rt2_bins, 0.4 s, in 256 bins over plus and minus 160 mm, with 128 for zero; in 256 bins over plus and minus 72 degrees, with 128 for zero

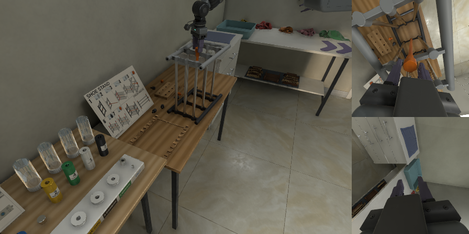R 520 -253 468, 67 55 -50, 37 34 87, 40. L -85 886 416, 1 0 -100, -97 -24 -1, 45. Base. Camera -1233 1276 862, 76 -18 -62, -22 -98 0

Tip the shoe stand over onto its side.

0 128 128 128 128 128 128 147 128 128 152 128 128 128 141 128 128 128
